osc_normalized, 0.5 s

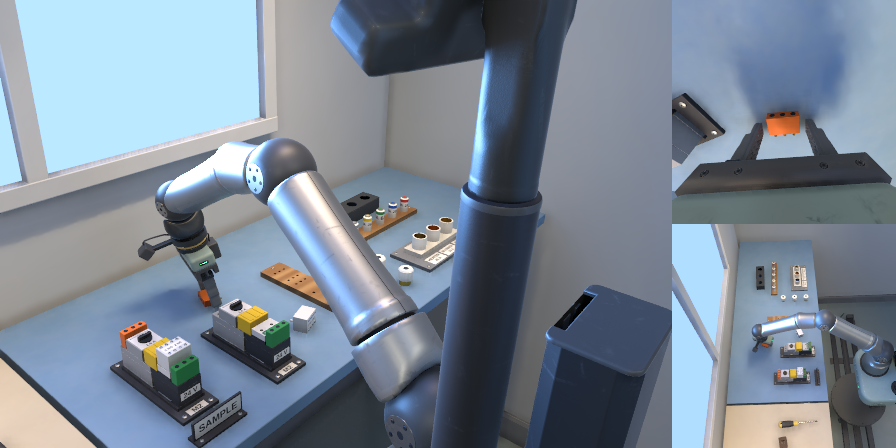R 663 -159 19, -7 -21 -97, 94 -35 0, 60. Base. Camera -223 510 698, 57 -70 -43, -76 -64 2

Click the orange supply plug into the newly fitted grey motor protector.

[0.011, 0.029, 0.030, -0.473, 0.180, 0.001, -0.10, 0.000, 0.000, 0.000]
